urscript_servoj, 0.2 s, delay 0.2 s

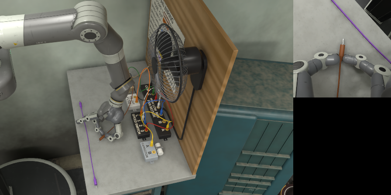R joints 21 72 17 98 145 -48 99, 454 -98 5, -36 -16 -92, -57 82 8, 6, tips 0 -17 156, 30 125 157, 0 12 160, -30 125 157. Torso joints 958. Base. Camera 222 -960 1211, 30 61 -73, 93 -37 7
servoj([0.3582, 1.2629, 0.2881, 1.7096, 2.5251, -0.8437, 1.7294])
rq_move(245)
set_thumb([0.000, -0.017, 0.156])
set_index([0.030, 0.125, 0.157])
set_middle([0.000, 0.012, 0.160])
set_ring([-0.030, 0.125, 0.157])
set_torso([0.958])
set_base([0.000, 0.000, 0.0000])

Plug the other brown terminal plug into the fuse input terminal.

servoj([0.3596, 1.2752, 0.2927, 1.6994, 2.5319, -0.8517, 1.7211])
rq_move(255)
set_thumb([0.000, -0.010, 0.154])
set_index([0.030, 0.119, 0.162])
set_middle([0.000, -0.002, 0.153])
set_ring([-0.030, 0.120, 0.160])
set_base([0.000, 0.000, -0.0003])
